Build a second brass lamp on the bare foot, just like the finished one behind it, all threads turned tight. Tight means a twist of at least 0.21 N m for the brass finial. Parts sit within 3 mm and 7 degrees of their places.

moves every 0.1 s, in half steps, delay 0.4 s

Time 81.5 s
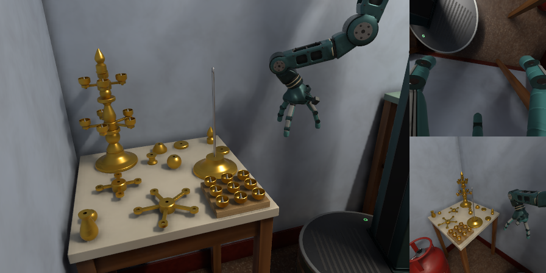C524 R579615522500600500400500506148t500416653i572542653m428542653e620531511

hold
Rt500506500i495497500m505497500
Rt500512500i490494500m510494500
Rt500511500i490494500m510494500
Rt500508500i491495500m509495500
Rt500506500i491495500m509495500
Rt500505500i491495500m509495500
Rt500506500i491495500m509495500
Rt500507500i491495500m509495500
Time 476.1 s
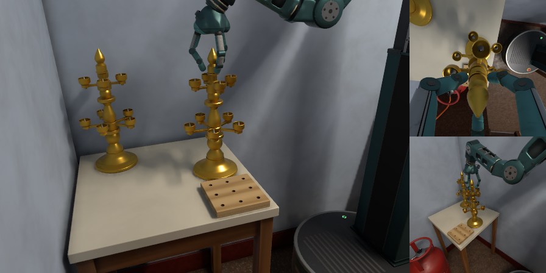C524 R503549478500600500600500494039t500472653i524514653m476514653e581515490

R502500500500512500500t500512500i490494500m511494500
R500500500500530500500t500507500i494497500m506497500
R500500500500552498500t500504497i495497497m507496496
R500502500500578498500t500508495i491495494m512493493
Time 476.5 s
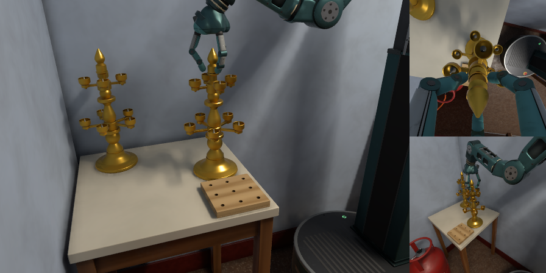C524 R503549478500600500600500496039t500473653i524514653m476514653e581515490

R500502500500598500500t500511495i488493493m514492492
R500500500500608500500t500510496
R500500500500608500500t500511495i487492493m515491492
R500500500502608500500t500512494i485491492m516490491
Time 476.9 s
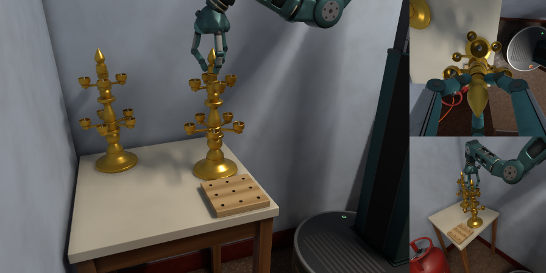C524 R503549478500600500595500470027t500478653i518511652m481511653e580513487

R500500500502604500500t500514494i483490491m518489490
R500500500500582500500
R500500502500556500500
R502500502500530500500t500509497i489493495m512493494
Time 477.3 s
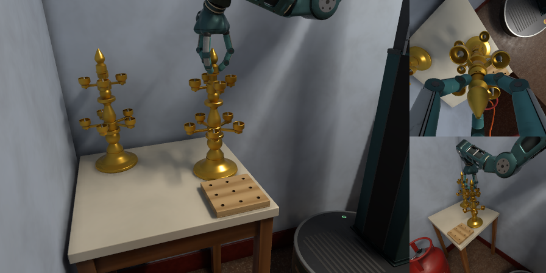C524 R503549478500600499548499412025t500479652i518510652m482511652e572504481

Rt500509496
Ri488493494m514492493
Rt500511495i486492493m516491492
R500500500t500509496i488493495m513493494
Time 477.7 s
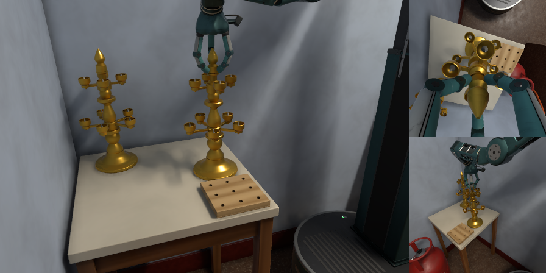C524 R503550478500600500496500400025t500480652i518510652m482511652e566496480

R500500500500496500500t500503499i496498498m504497498
R500498500500490500500t500499500i501500500m499500500
R500498500500470500500t500499500i501501500m499501500
R500498500500448500500t500498500i501501500m499501500
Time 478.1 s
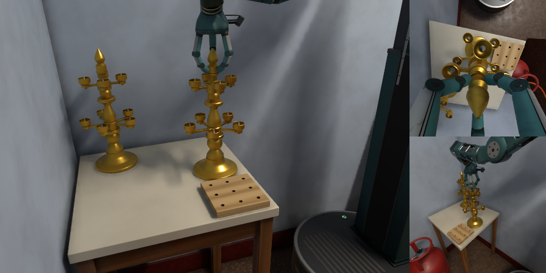C524 R503550478500600500496500400025t500479652i518510652m482511652e566495480

R502500500498422500500t500498500i502501500m498501500
R502500500498402500500t500496500i503502500m497502500
R502500502500392500500
R500498502500390502500i501501500
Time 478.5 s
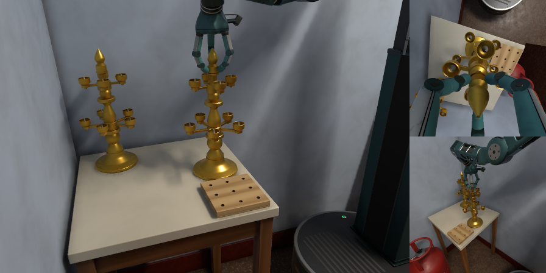C524 R503549478500600500522500402031t500477652i521512652m479512653e568499480

R500500502500392502500t500499500i501500500
R500500500500396500500t500499500
R500500502500418500500
R500500502500444502500t500499500m499500500
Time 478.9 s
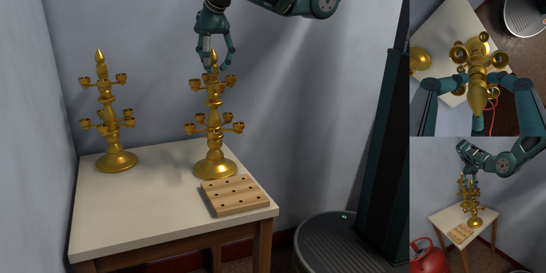C524 R503549478500600500578499437037t500474652i523513652m477513653e577511485

R500500500500470502500i501500500
R500500500
hold
hold
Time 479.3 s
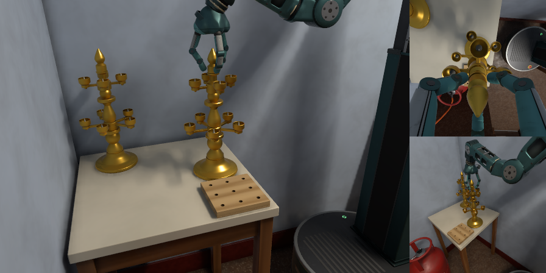C524 R503549478500600500600500491038t500473652i523513652m476514653e581515490

R500500500500504498500t500502500i498499500m503498500
R500500500500510498500t500508500i493496500m508495500
R500500500500530500500t500511500i490494500m511494500
R502502500500552500500t500502500i498499500m503498499
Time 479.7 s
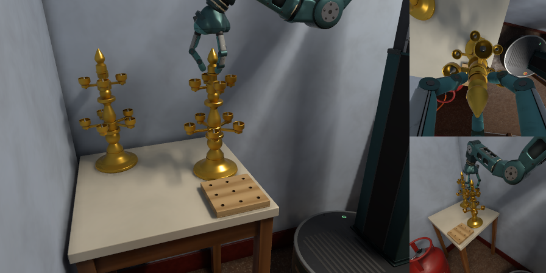C524 R503549478500600500600500496039t500472652i524514652m476514653e581515490

R502502500500578500500t500503497i495497496m507496495
R502504500500596498500t500507495i490494493m512493492
R498502500502608500500t500511495i489493494m513492493
R498500500502610500500t500511495i488493494m514491492
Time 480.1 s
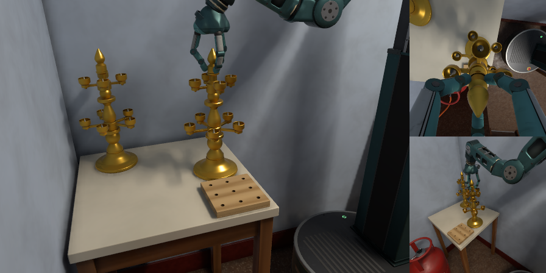C524 R503549478500600499595500470028t500477653i519511653m481511653e581514488

R498498500502610500500t500512495i487492493m516490491
R498500500500606500500i486492493m517490491
R498500502500582500500t500513494
R498498502500556500500
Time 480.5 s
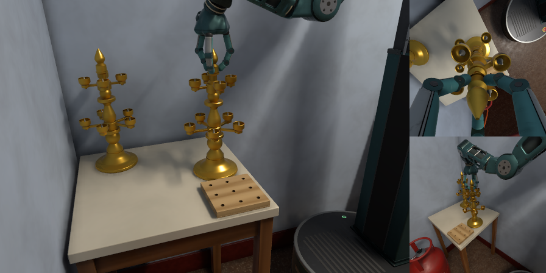C524 R503550478500600500548500412025t500478651i517510651m482511652e575507483

R498498502500530500500
hold
hold
hold
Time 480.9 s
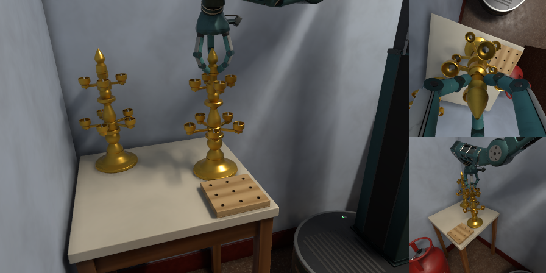C524 R503550478500600500501500400025t500479651i517510651m482510651e566496480

R498498502500496500500t500506497i493495496m509494496
R498498502500488500500t500499500i499500500m501500500
R498496502500470502500i501500500m499500500
R500496502498446502500t500499500i501501500m499501500
R500500500498420500500t500498500i501501500m498501500
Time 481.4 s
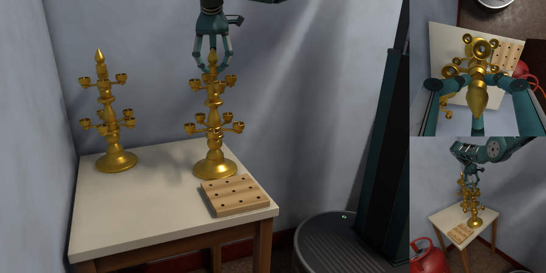C524 R503550478500600500495500400025t500479651i517510651m482510652e565495480

R500500500500402500500
R502500500500392500500i501501499m499501499
R502500500500392500500
R500502502500392500500m498501500
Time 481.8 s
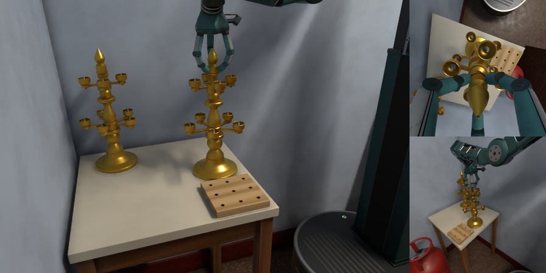C524 R503549478500600500522500402030t500477651i520511652m480512652e571502481

R500500502500394502500t500499501i502501501
R500500502500416502500t500498501m498501501
R500500500500444502500i502501502
R500500500500472500500t500498500i502501501
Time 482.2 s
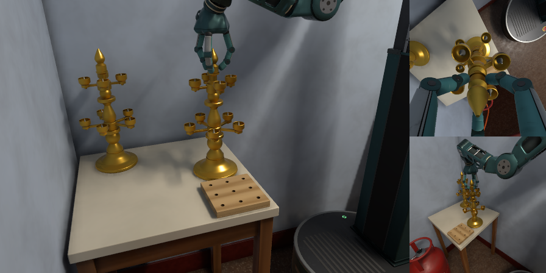C524 R503549478501600500583499444033t500475651i521512651m479512651e579512486

hold
hold
hold
R500500502500504500500t500502500i497499500m502499500
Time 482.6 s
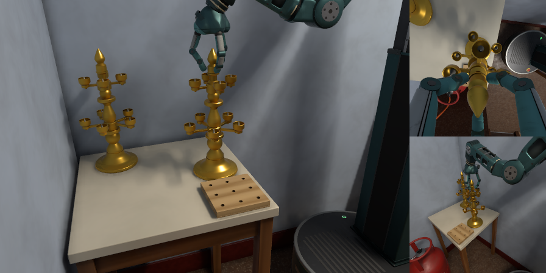C524 R503549478500600500600500494037t500473652i523513652m477513652e581515490

R500500500500510500500t500508500i492496500m507496500
R500500500500528500500t500511500i489494500m510494500
R500500498500552500500t500504500i498499500m502499500
R500502498500578498500t500503498i494497496m506496496
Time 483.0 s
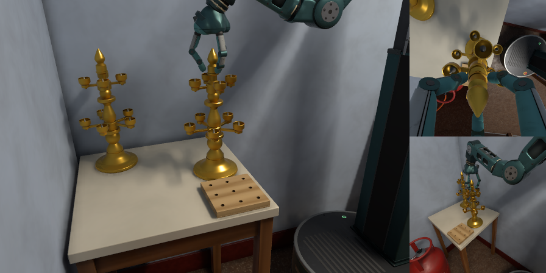C524 R503549478500600500600500495038t500472652i524514653m477513652e581515490

R500504498500598498500t500508495i487493492m514492492
R500502500500606500500t500513493i481489489m519489489
R500500500500608502500i483490490m518490490
R498500498500610500500
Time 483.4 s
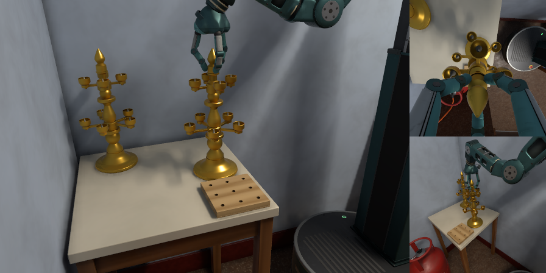C524 R503549478500600500595500469028t500478653i519511653m480511653e580513487

R498500500502606500500
R498500500502584500500
R498500500500556500500
R498500502500528500500
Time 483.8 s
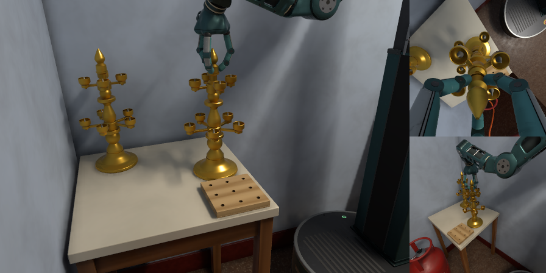C524 R503550478500600499549499413025t500479651i517510651m482511652e572505482

R498500502500510500500
hold
hold
R498500502498496500500t500509496i487493494m514492493
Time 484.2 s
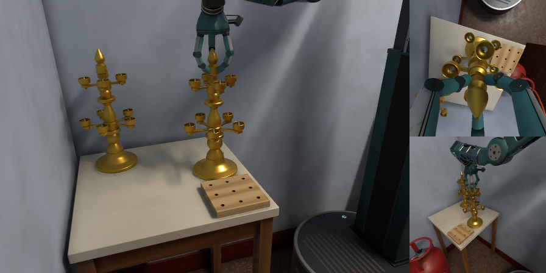C524 R503550478500600500498500400025t500480651i518510651m482511652e566496480

R498498502498490500500t500503499i495498498m505497498
R498498500500470500500t500499500i501500500m499500500
R498498500500448500500t500499500
R500498500500422500500t500498500i501500500m499501500
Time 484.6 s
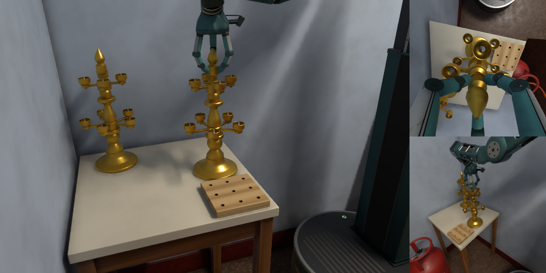C524 R503550478500600500496500400025t500480651i518510652m482511652e566496480

R500500500500402500500t500498500i501501500m498501500
R502502500500392500500t500497500i502501500m497502500
R502500502500392500500t500499500i502501499
R502500502500390500500m499501500
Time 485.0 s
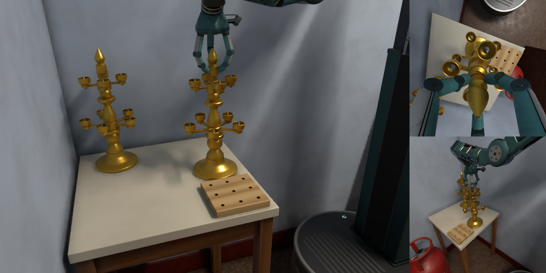C524 R503549478500600500522500402029t500477652i520511652m480511652e571502481

R500500502500394500500t500499500i502501500m499501500
R500500502500418502500t500498500
R500500500500444502500i502501501
R500502500500472500500t500498501
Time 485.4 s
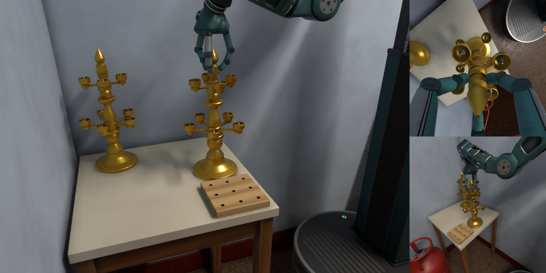C524 R503549478500600500583500444034t500475652i522512652m477513652e579513486

R500500500
Rm499500500
hold
Rt500503500i498499500m502499500
